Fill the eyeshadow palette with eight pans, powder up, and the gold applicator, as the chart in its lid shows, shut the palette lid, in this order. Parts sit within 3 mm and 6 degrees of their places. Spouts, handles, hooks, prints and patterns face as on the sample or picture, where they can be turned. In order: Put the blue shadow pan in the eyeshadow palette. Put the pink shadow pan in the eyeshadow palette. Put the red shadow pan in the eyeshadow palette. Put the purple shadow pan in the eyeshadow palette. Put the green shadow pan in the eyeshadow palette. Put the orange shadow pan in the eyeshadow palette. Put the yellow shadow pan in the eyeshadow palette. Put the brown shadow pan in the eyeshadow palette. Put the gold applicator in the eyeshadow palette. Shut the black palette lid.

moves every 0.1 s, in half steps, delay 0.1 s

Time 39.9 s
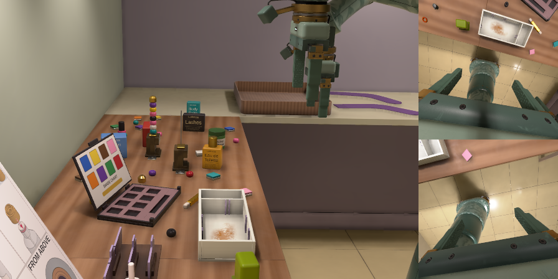C517 R569579557500600500496500600110e617492601 L544553482500600499496501600110e607503446

hold
R492494500500496502500 L501502485500502502500
R478486500499492506500 L501504465501506506500
R461476500498486511500 L502510438502510510500
R447466499497480515500 L504514418503512514500
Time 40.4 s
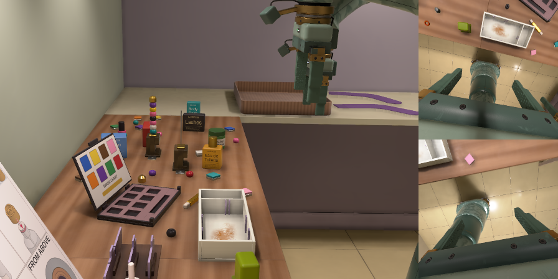C517 R566578558497600499491501600110e616491602 L545554477497600500499500600110e608504443

R436460499495478517500 L505516405504514518500
R433458499496476519500 L504516399502516518500
R434460499496476519500 L504516397502516518500
R439462500498478519500 L504516399502516518500
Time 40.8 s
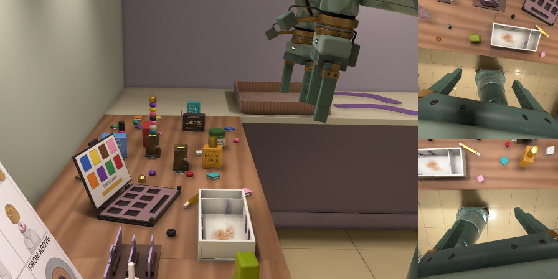C517 R552569557485599495474501597110e613488603 L545557456485599503510499599110e617508425

R453470499499482515500 L504516399504516518500
R465478499498486511500 L504516399504514518500
R482488500 L503516404502514518500
R492494500498498502500 L504514407501514516500
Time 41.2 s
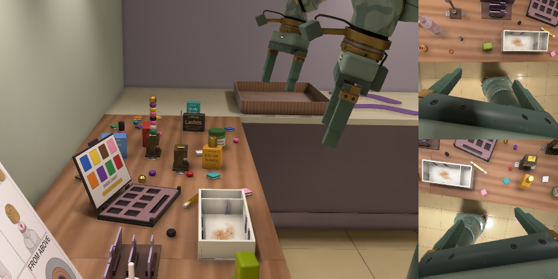C517 R542564557476597491462500593110e610486604 L546561434472596507522499598110e627507404

L503510426502512512500
L501508445502508510500
L502504469501504506500
L502502487
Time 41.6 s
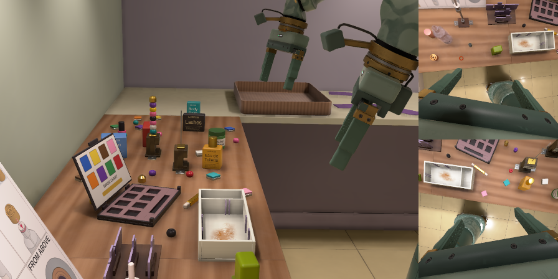C517 R542563557476597490462500592110e610486604 L547563420465593511530500595110e634502392

hold
hold
hold
R502506500 L500504500e496500491
R502520500e504524497 L500518500e493508483
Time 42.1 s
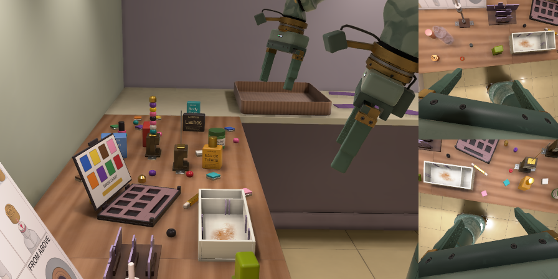C517 R542563557476597490462500592110e610486604 L547563419464593511530500595110e634502391

R500536500e505540497 L500534500e493522483
R500544500e503548495 L500544502e493530487
R500544502e504548497 L502544502e493532487
R500534502e504544501 L500534500e493530485
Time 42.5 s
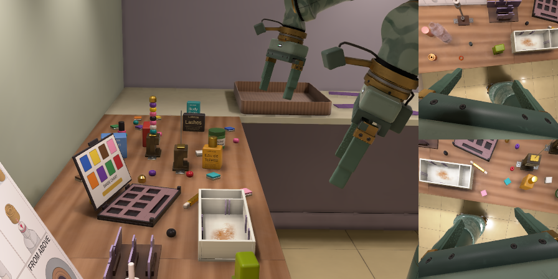C517 R542570557476597490462500592110e610493603 L547570419465593511530500595110e633505388

R502518500e504528501 L500518500e493514485
hold
hold
R500500500
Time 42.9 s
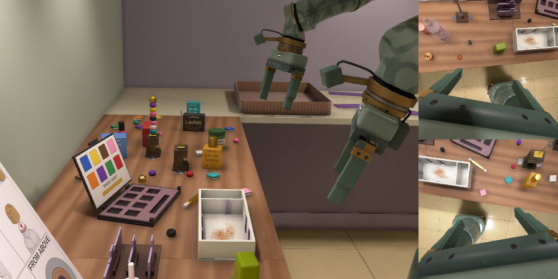C517 R542575557476597490462500593110e611500603 L547575419464593511530500595110e631509385

hold
hold
R500498500 L500498500
hold
hold
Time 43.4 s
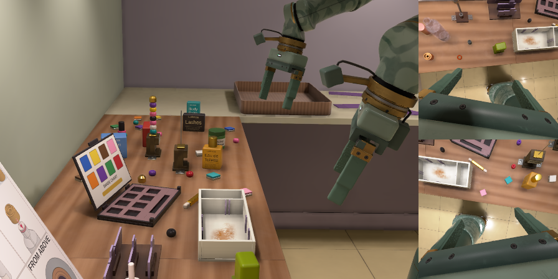C517 R542575557476597490462500592110e611499603 L547575419464593511530500595110e631509385

Re501506504 Le501506496
hold
Re499510506 Le501510494
Re499510506 Le500512492
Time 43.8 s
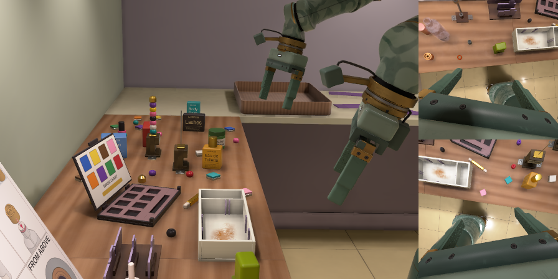C517 R542575557476597490462500592110e611500604 L546575419464593511530500595110e631510384

Re499512506 Le500514492
Re499512506 Le500514492
Re498514509 L500498498e500516492
R502498500e498514509 Le500518492
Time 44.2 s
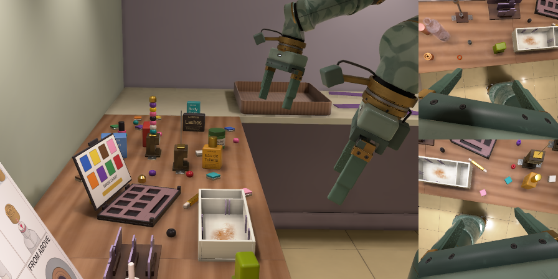C517 R542575557476597490462500592110e611503605 L547575419464593511530500595110e631513383

Re498516509 Le498518490
Re498518509 Le498520490
Re496518509 Le498520490
Re496518509 Le498522488
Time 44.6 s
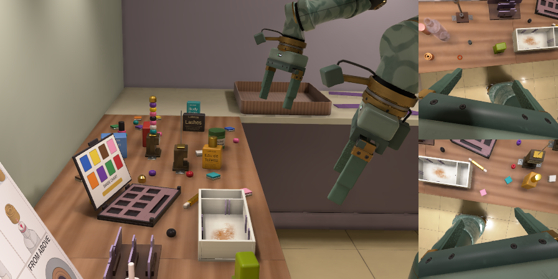C517 R542575557476597490462500593110e611506607 L546575419464593511530500595110e631517381

Re496520509 Le496524489
Re496522509 L502498502500502500500e496524489
R500498500e494522511 Le495526487
Re494522511 Le493526487
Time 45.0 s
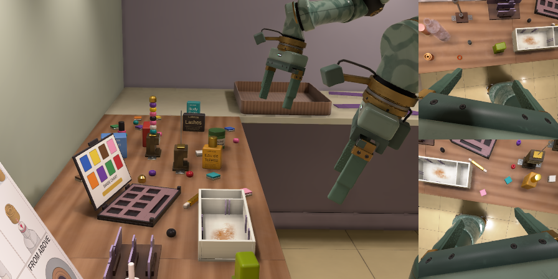C517 R542575557476597490462500593110e610510609 L547574419464593511531500595110e630522379

Re494524509 L500500500e491526487
Re494524509 Le489526488
Re492524510 Le489528488
Re492524510 Le489526488
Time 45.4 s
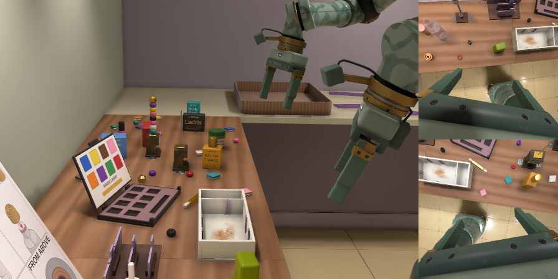C517 R542575557476597490462500593110e609516611 L547574419464593511531500595110e628527376

Re492524510 Le487526488
Re491524508 Le487526488
Re491524508 Le487524488
Re489522508 Le487524488
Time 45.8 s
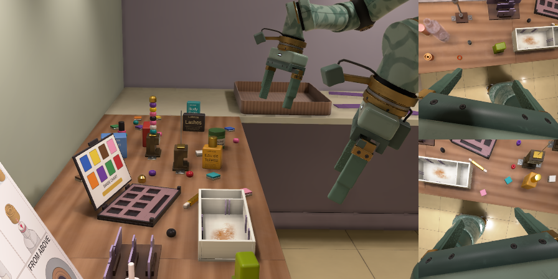C517 R542575557476597490462500593110e607521614 L547574419464593511530500595110e626533373

Re489522508 Le485524489
Re489524508 Le485524487
Re489524508 Le483522487
Re489524506 Le483522489
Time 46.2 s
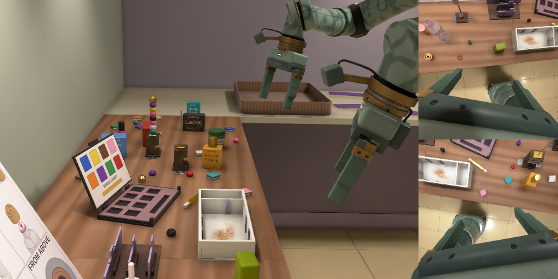C517 R542575557476597490462500593110e605526615 L547574419464593511530500595110e623538371

Re489522506 Le483520489
Re489522506 Le483520489
R502500500e487522507 Le483520489
Re487522507 Le482518489
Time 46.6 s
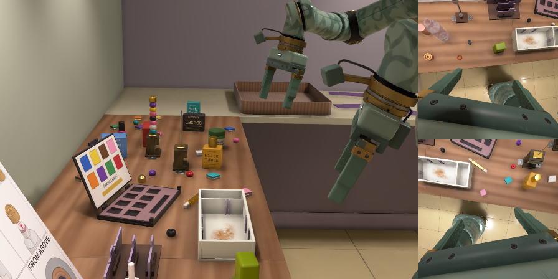C517 R542575557476597490462500593110e602531617 L547574419464593511530500595110e620543368

Re487522505 Le482518489
Re487522505 Le482518489
Re487522505 Le482518489
Re487522505 L502500500e482516489
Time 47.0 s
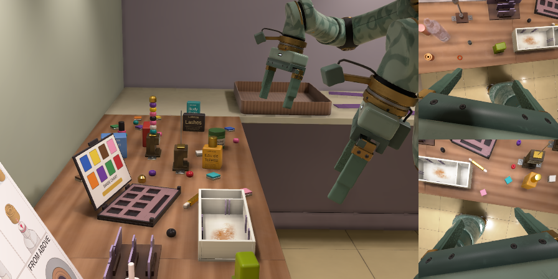C517 R542575557476597490462500592110e600535618 L547574419464593512530500595110e616547366

Re487520505 Le482514489
Re484522503 Le480516490
Re484522503 L500502500e480516490
Re484522503 Le480516492
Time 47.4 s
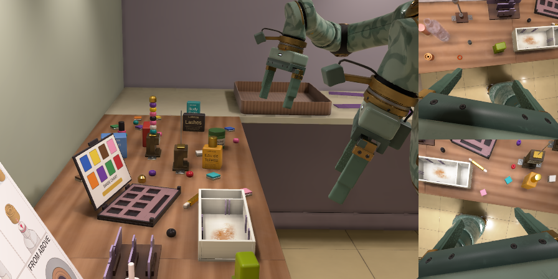C517 R542575557476597490462500593110e597540619 L547574419464593512530500595110e612550363

R502500500e484520503 Le480514492
Re484522503 Le478514492
Re482522502 Le478516492
Re482522502 Le478516494
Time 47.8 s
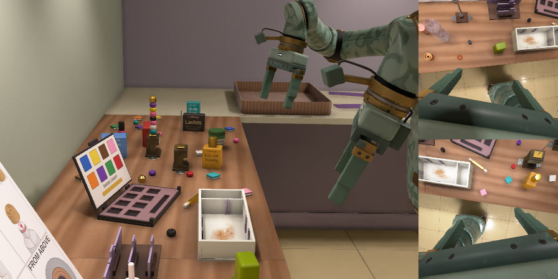C517 R542575557476597490462500593110e593545620 L547574419464593512530500595110e607553361

Re484518501 Le481512496
Re488514500 Le483510495
R502502500e488514500 Le485510497
Re490514500 L500502498498500500500e487510497
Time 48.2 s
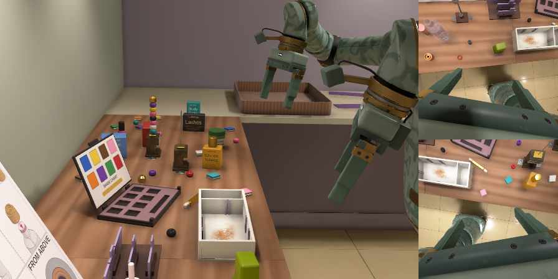C517 R542575557476597490462500592110e590548620 L547574419464593512530500595110e603556360

Re490512500 L500502498e487508498
Re490510500 Le489508498
Re490510500 Le489508498
Re492508500 Le491506498
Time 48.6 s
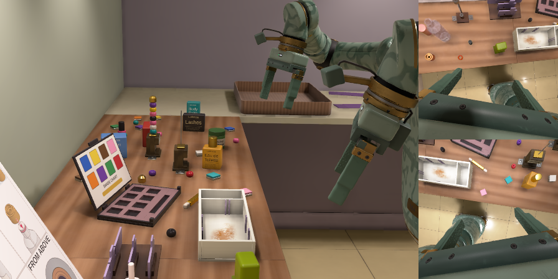C517 R542575557476597490462500592110e588551620 L547574419464593511530501595110e601558359

R500502500e492508500 Le491506498
Re494508499
L500502500
Re496504501 Le496504499
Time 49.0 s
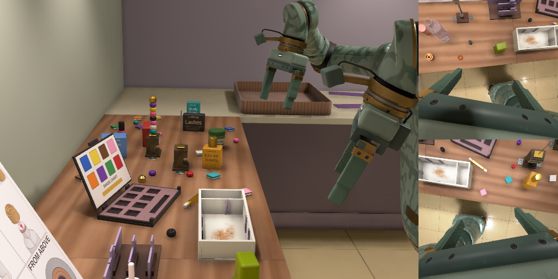C517 R542575557476597490462500592110e586553620 L546574419464593511530501595110e599559359

hold
hold
hold
hold
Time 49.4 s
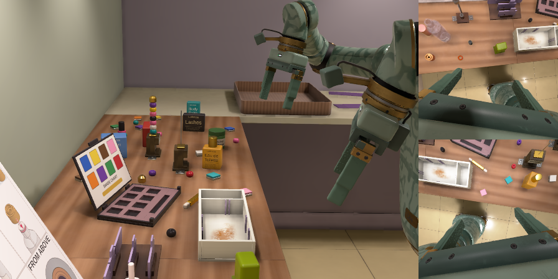C517 R542575557476597490462500593110e586553620 L546575419464593511530501595110e598560359

hold
hold
B501499500
B502494498
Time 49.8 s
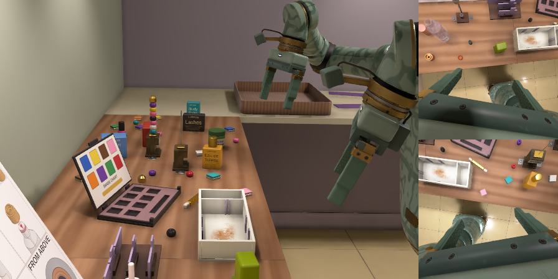C517 R542575557476597490462500592110e586553620 L546575419464593511530500595110e598560359

B504488496
B507481495
B509475493
B511468492
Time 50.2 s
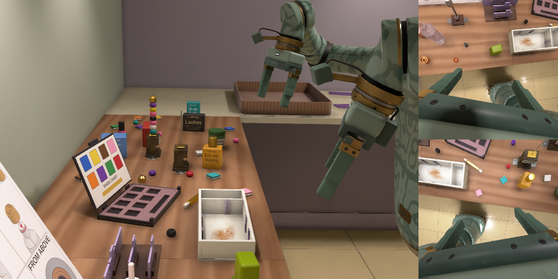C517 R540575565476597491463500593110e585553626 L543575426464593512531500595110e595560364

B513463490
B515457488
B517453487
B519448486
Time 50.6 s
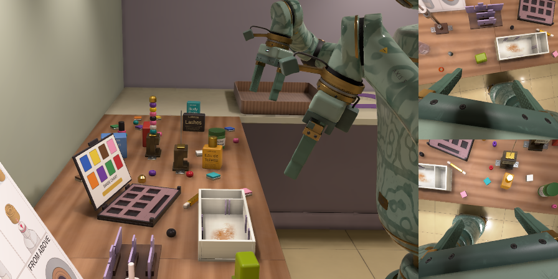C517 R536575585476597492466500594110e583553643 L535575446464593513534500594110e585560381

B520444485
B520441484
B522437483
B523434482
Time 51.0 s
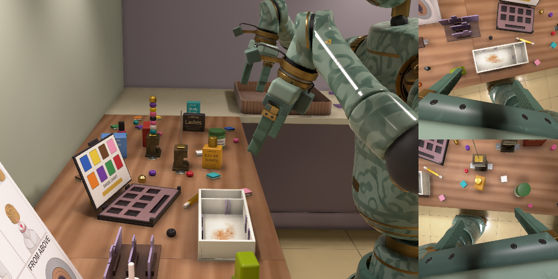C517 R531575614475597493471500596110e581553669 L523575476465593514539500592110e571560408

B523433482
B523432481
B524431481
B524431481
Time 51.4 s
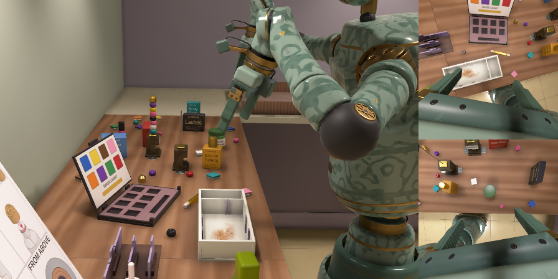C517 R527575650475597494476500597110e580553702 L511575512466593516544500590110e556560441

B524432482
B523434482
B522436482
B521439483
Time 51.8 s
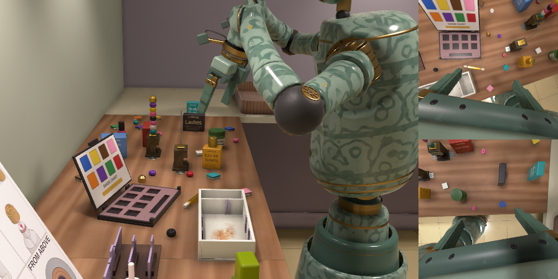C517 R525575686475597495481500598110e580553734 L502575549467593518549501587110e542560475

B521442484
B519445485
B518449486
B516454488
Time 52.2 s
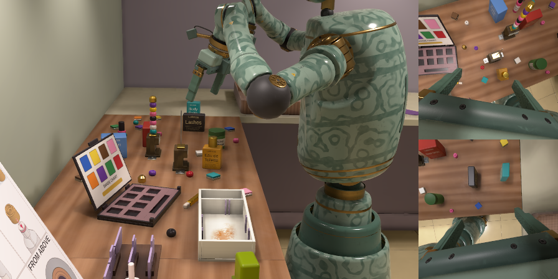C517 R525575716474597497486500599110e583553763 L495575580468593519553500585110e531560506

B514460489
B512465490
B510472492
B509477494
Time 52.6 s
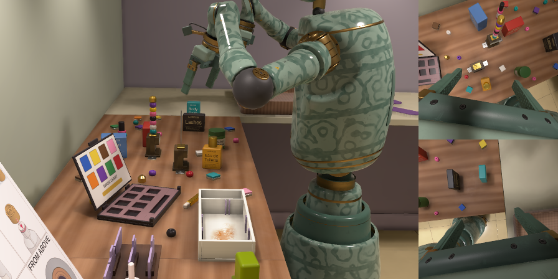C517 R526575736474597497489500599110e585553782 L492575602469593520556501583110e525560528

B506483496
B504490497
hold
hold
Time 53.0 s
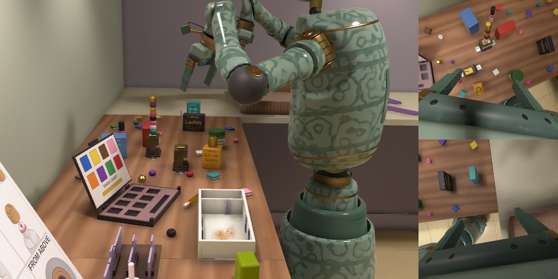C517 R526575744474597498491500600110e586553791 L490575610469593521557501582110e522560537

hold
hold
hold
hold
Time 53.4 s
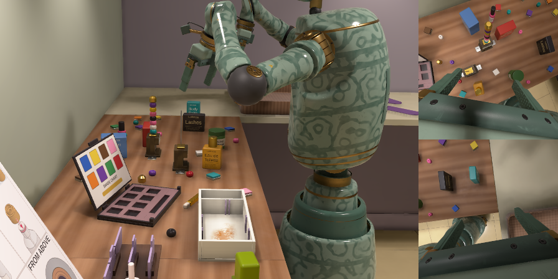C517 R526575743474597498491500600110e586553791 L490575610469593521557500582110e522560537

hold
L508506519499502498460
L517516543499504498460
L524524566496508497460
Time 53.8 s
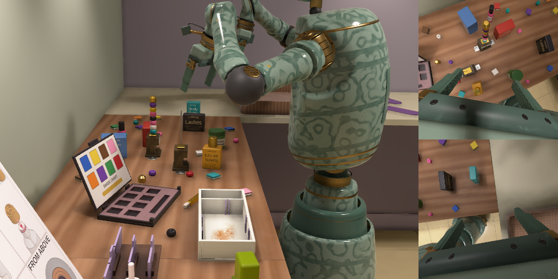C517 R526575743474597498491500600110e586553791 L491576612470593521557500582093e521560538

L530530581495510496461
L532532589495510496500e435518583
L534534593497512495500e440522591
L534534593497512495500e448518596
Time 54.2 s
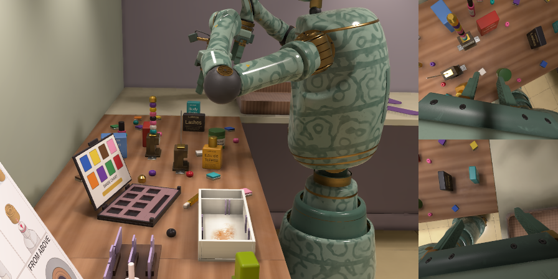C517 R526575743474597498491500600110e586553791 L497583630474595520563501578038e508562552

L534534593497510495500e456516599
L534534593498510496500e464518601
L534536593497512495500e474522603
L535536595497512495500e482524605
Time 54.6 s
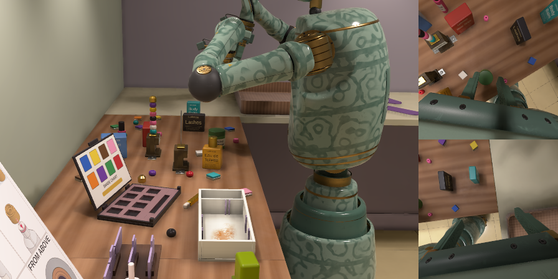C517 R526575743474597498491500600110e586553791 L505591650479596518569502572038e498566574

L535534595497510495500e493526604
L534534593497510495500e502530601
L534534593497512495500e510532599
L534534593497512495500e518534597
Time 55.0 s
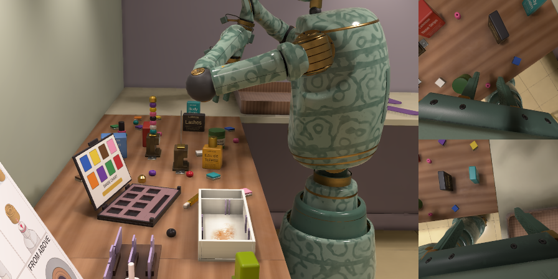C517 R526575743474597498491500600110e586553791 L512599671484597516575501566038e496571597

L532534592498510496500e527536592
L532536589498510496500e536538587
L530538581497510495500e539540577
L522542561500508496500
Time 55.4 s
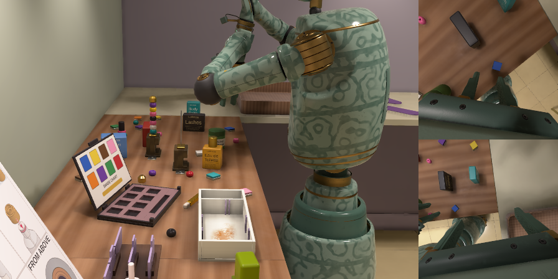C517 R526575743474597498491500600110e586553791 L519606690488598514580501560038e501578617

L514546538501504497500
L507544517502502499500
L501540506
L501522502
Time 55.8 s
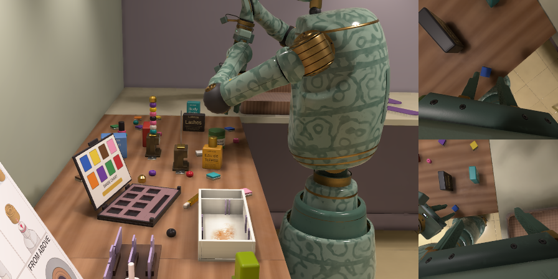C517 R526575743474597498490500600110e586553791 L521616698490599514582500558038e508586625

L500506500
hold
hold
L500518496e512522493
L499536494500502500500e523538488
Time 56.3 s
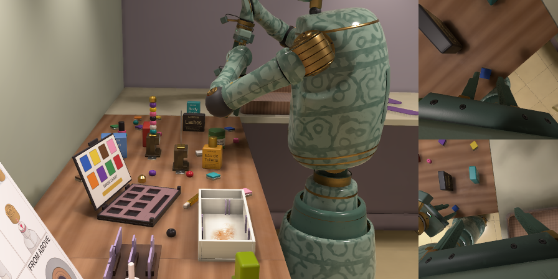C517 R526575743474597498491500600110e586553791 L521618698490598514582500558038e510589625

L499540494
L497534495
L498530496
L502526499
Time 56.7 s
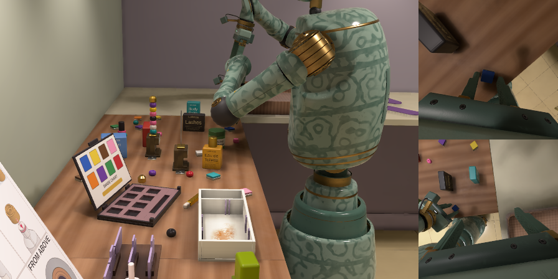C517 R526575743474597498491500600110e586553791 L521627697490598514582500557038e514596622

L502514499
L502504499
hold
L502498499500500500485
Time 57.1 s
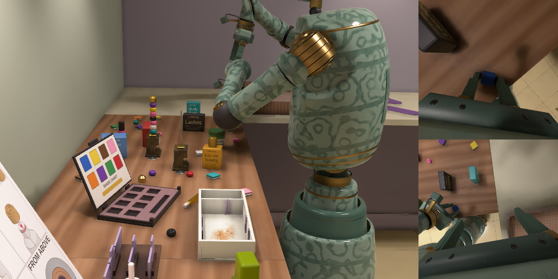C517 R526575743474597498491500600110e586553791 L521629697490598514582500557038e516598621

L500498500
hold
hold
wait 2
L502476499
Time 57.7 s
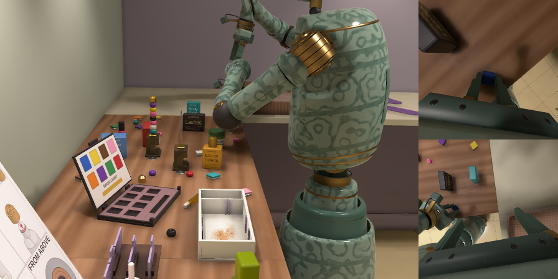C517 R526575743474597498491500600110e586553791 L521629697490598514582500557028e516598621

L502448499e476468511
L500420500e463444515
L498404496e451420515
L492400481e445408500
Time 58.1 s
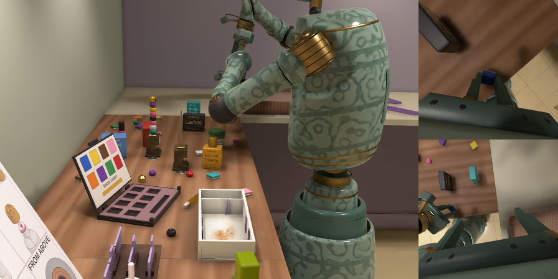C517 R526575743474597498490500600110e586553791 L521619697490598515582500557028e511591623

L481408460499498498500e446412477
L465434435499492498500e454436445
L453462416499488498500e463462418
L447484406500488500500e475484402
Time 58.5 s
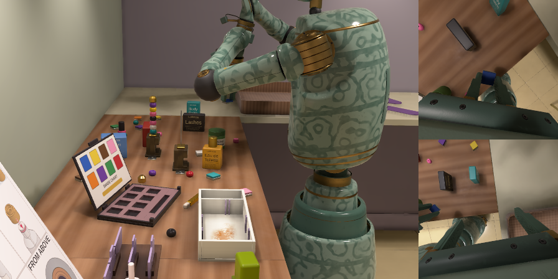C517 R526575744474597498490500600110e586553791 L517601689490598515581500559028e500574618

L447496401498488501500e486496398
L446500400497488499500e496502395
L444500401497488499500e503504396
L446502400498488501500e512506396
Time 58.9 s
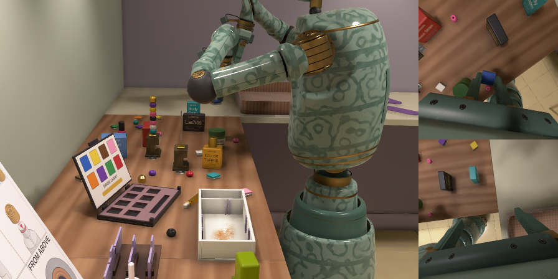C517 R526575743474597498490500600110e586553791 L505598669489598514575500566028e497573597

L447502401498488501500e519506401
L447502401500488500500e526506404
L447502401500488500500e532504408
L446500400498488501500e538504414
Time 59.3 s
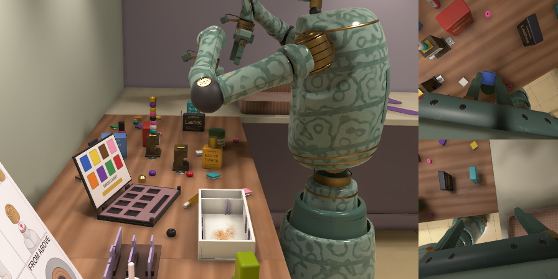C517 R526575743474597498490500600110e586553791 L494599648488598513569499572028e501575575

L448500399498488501500e540502422
L453502400497488499500e542502427
L453502400497488499500e544500433
L454500398500488500500e545498437
